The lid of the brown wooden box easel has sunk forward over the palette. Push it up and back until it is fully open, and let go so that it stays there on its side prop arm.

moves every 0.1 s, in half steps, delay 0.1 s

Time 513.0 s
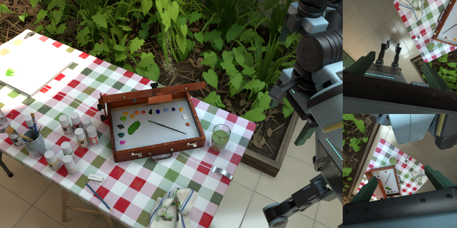C549 R593634428499600500527500404110e638612482 L572638364501600501473500596110e603619303

hold
R493504499493502501500e490510513
R483508497484506504500e475528531
R470512496470510507500e472544545
R458514495459514510500
R450514493452518512500
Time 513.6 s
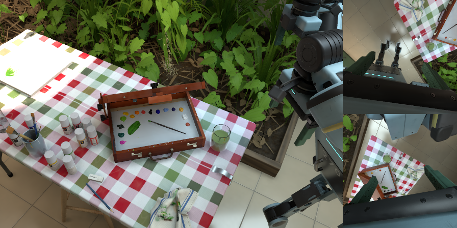C549 R587637427494598480521481404110e633620491 L572638364501600501473500596110e603619303

R448512491451518510500
R443508489451518510500
R442502491449518509500
R442500491449518509500
R441498492449518509500e462594536
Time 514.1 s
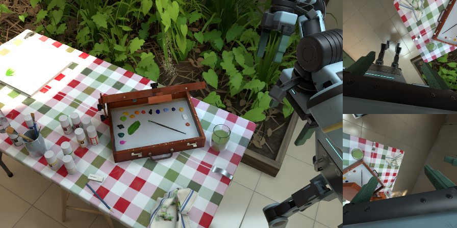C549 R572638425479577440509440420110e625642504 L572638364501600501473500596110e603619303

R443496492452516506500e469586526
R448496491456514505500e473578519
R448494491458514503500e493556513
R445492491456516502500e520526508
R441494492452518500500
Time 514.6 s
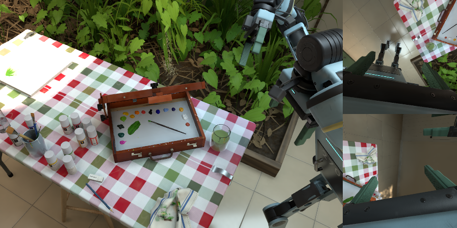C549 R556637423467545417502412452110e621659508 L572638365501600501473500596110e603619303

R436494491450518499500
R433496491449518498500
R431498488449518495500
R433500485449518492500
R433504479449518492500
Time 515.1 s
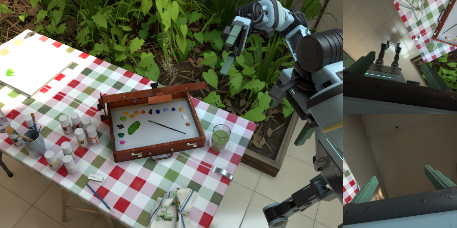C549 R539636419453505412494400497110e622663509 L572638364501600501473500596110e603619303

R432508475449518489500
R432514469452520486500
R433520462453520482500
R439530451455522481500
R444538445459522479500
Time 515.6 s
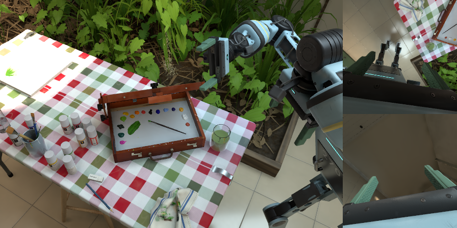C549 R521640410437476426484411543110e605671506 L572638365501600501473500596110e603619303

R459540451469518480500
R473534462479514485500
R489516480489510492500
R497504494
hold
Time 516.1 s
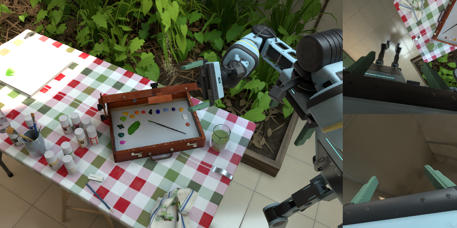C549 R514647402426472439480422559110e593676501 L572638364501600501473500596110e603619303

hold
hold
R494500500499500499500
R480502503494504494500
R462504507487508490500e480500492
R445508510481510485500
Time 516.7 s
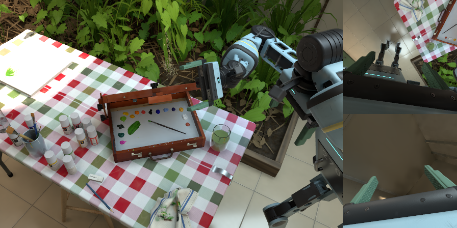C549 R511648402424472441479424562110e590676500 L572638364501600501473500596110e603619303

R428510513477514480500
R414520513474518475500e452508469
R404526512471522472500e443504458
R398534509467526471500e437500450
R395544507467530468500e434498444
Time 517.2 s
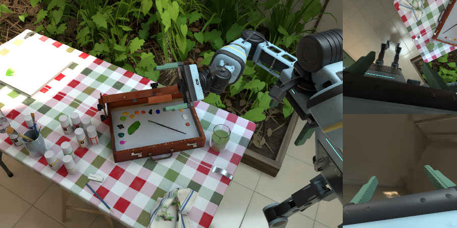C549 R489652406411478460477446581110e577677490 L572638365501600501473500596110e603619303

R398550504469532466500e432496433
R405552499470536468500e434492427
R415550498470538471500e436482417
R426552492473540473500e440480413
R441542492477542478500e447474411
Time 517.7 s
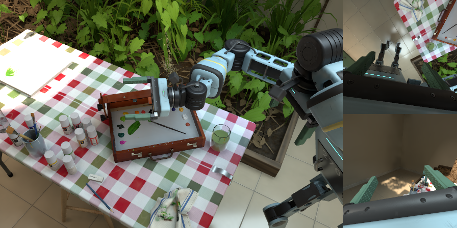C549 R464665406400498494494477597110e560674470 L572638365501600501473500596110e603619303

R456534490480544480500e453470406
R470520493483544486500e462468410
R483508492487542490500e470468411
R493498493489540494500e478466417
R503490494490538499500e484468422
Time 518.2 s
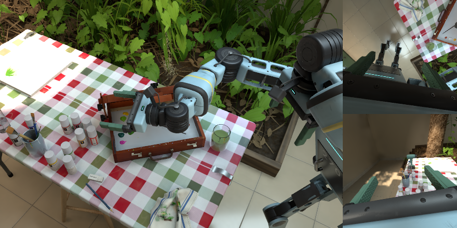C549 R455672403406513531530492595110e551666447 L572638364501600501473500596110e603619303

R508484494493534501500e491470432
R513484493494530503500e494476438
R513478496494524503500e498478453
R511484497496518504500e498482462
R510488499497514503500
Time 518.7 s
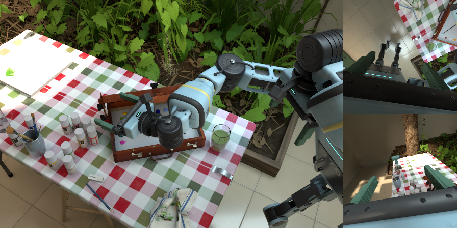C549 R457667402418514555555499583110e549660432 L572638364501600501473500596110e603620303

R506494497
R501500499500502500500
hold
hold
hold
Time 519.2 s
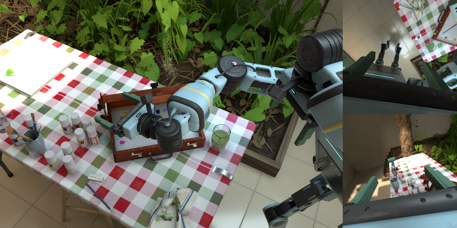C549 R458666402420514558559500581110e549659430 L572638364501600501473500596110e603619303

R500504500 L500504500
R497520500e497516503 L497516500e494516497
R497540500501500499500e493536504 L491536497500500497500e489536497
R497554500e490548507 L484560496501500493500e479556493
R499550499e490546507 L480572495503500491500e474564489
R500542500e493544507 L483568494501500493500e477562489
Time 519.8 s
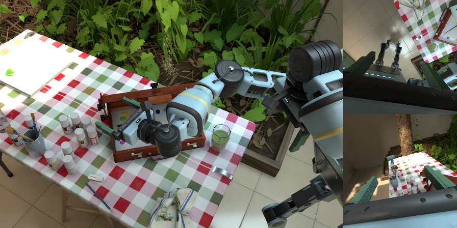C549 R458677402420514558559499581110e548668431 L569650364505600502473500596110e599630301

R501536501e493540507 L487556496503500494500e483554494
R501532501e494536506 L490550499501500496500e486550497
R501534501e494538506 L489552497501500496500e486550497
R500532500e494538506 L489552497501500496500e486552497
R501528499499500501500e496536504 L490544496501500496500e489548500
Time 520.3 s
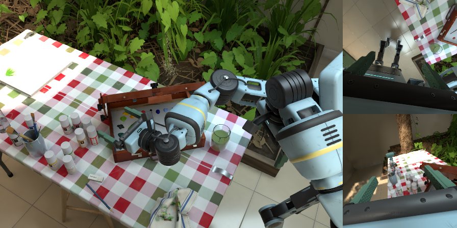C549 R458686402420514558559499581110e546679433 L566664363509600503473500596110e595645300

Re497522503 L496522499e496530504
R501498501 L500506500e500510503
hold
hold
hold
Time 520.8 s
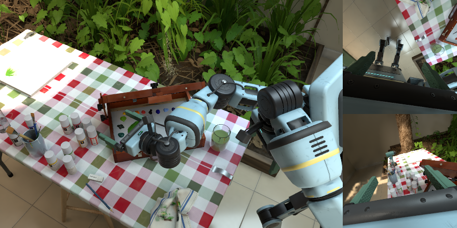C549 R458688402420514558559500581110e546682433 L566668363510599503473500596110e594648300

hold
R500508500e497518503 L500506500
R500522500e494546503 L500520500e496518499
R499542499e490572504 L497536500501500499500e491538497
R497554500e489586503 L496548499e489548494
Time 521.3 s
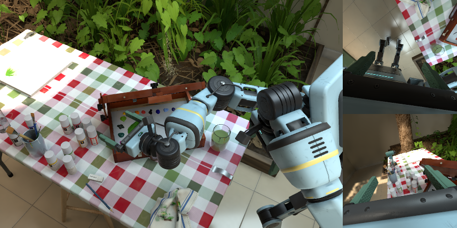C549 R458691402420514558559500581110e544691433 L565671362511599503473500596110e593653300

R499554501500500500500e492586503 L499554499e489550492
R500552500e492580503 L500552500e487550493
R501546499e492572500 L500546500e490546496
R500540500e493568499 L500542500e491542497
R500532500e493568499 L503536500e493540499
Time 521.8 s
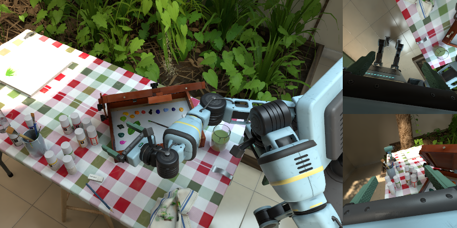C549 R458705402420515558559500581110e542712434 L565685362511599504473499596110e590666298

R501520501e493560496 L503524500e496532504
R503506500e497538497 L501508501499500501500
hold
hold
hold
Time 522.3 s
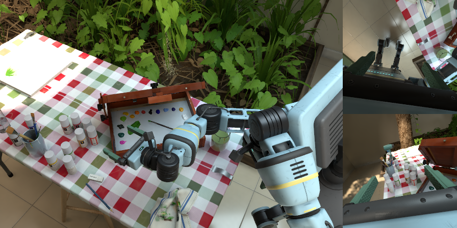C549 R458708402420514558559500581110e541720433 L566688363510599503473500596110e590669298

R497502500 L499502499
R496506501501500501460
R489520503500502503460
R475542509500502503460
R459564516503502503460
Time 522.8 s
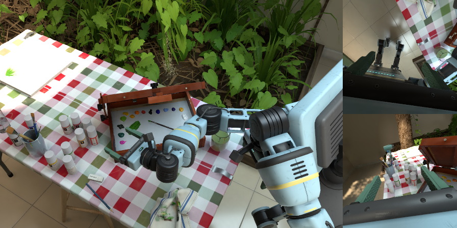C549 R456711402420513559559500580080e541722433 L566688363510599503473500596110e590669298

R451576527504502504460
R452574540504502504460
R457568556501502504460
R460558570501500504470
R462548578503500503500
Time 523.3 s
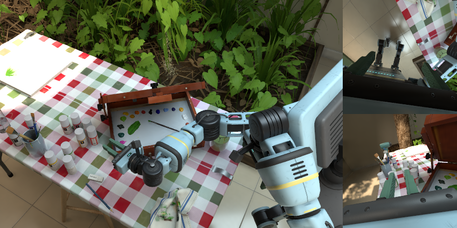C549 R444730413421509561561500579008e542730434 L566688362511599503473500596110e590669298

R465538581
R468532581501500501500
R471528581
R472524579
R477520575500500500500
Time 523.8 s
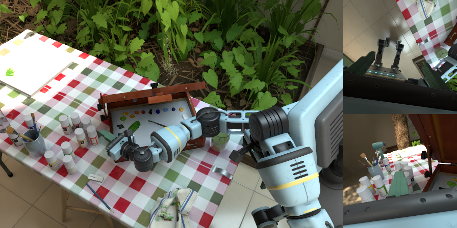C549 R435739435421507561562500579000e544733442 L565688362511599503473500596110e590669298

R481516571
R485512564
R488508555
R493506538
R496502524
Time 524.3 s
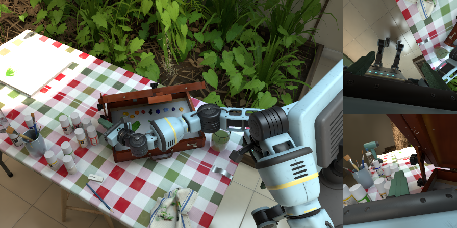C549 R431743452421507562562500579000e545734447 L565688363511599503473500596110e590669298

R499500510
R500500503
hold
hold
R499500501
R499498504
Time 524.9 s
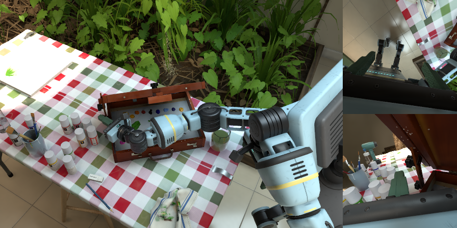C549 R430743454421507561562500579000e546734447 L565688362511599503473500596110e590669298

R499496507
R499496510
R499496513
R497498511
R497500511
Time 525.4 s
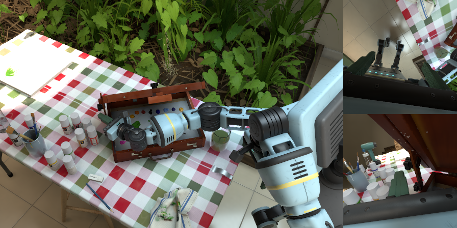C549 R430742457421507561562500579000e546733448 L565688362511599503473500596110e590669298

R497500511
R499500513
R497500511
R497500511
R499500510
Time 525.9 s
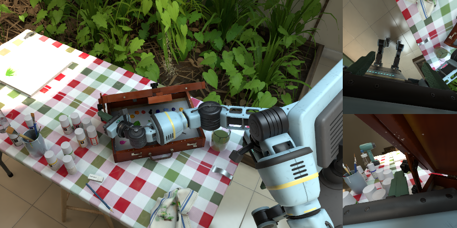C549 R429742460421507561562500579000e546733448 L566688362511599503473500596110e590669298

R500500500
R500502500
hold
hold
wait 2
R500498503
